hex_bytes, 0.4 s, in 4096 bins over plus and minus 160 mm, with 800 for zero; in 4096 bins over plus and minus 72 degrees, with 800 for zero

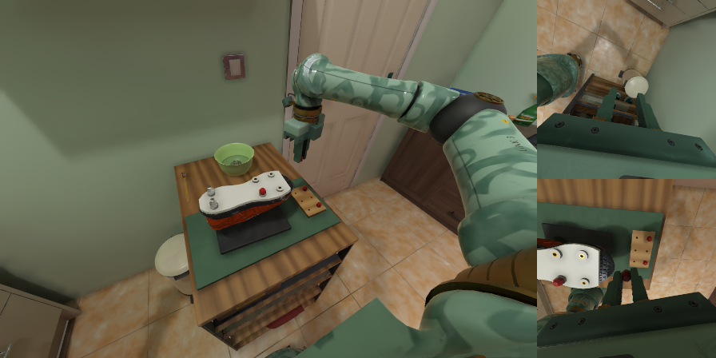R 95 312 439, 0 100 0, 73 0 68, 16. L -547 291 92, -11 99 9, -59 -14 79, 34. Base. Head -26 43. Camera 553, 0 68 74, 100 0 0

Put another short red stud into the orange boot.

9BD45B7897FD7FD299FFF800800800800800800B18800800800800800
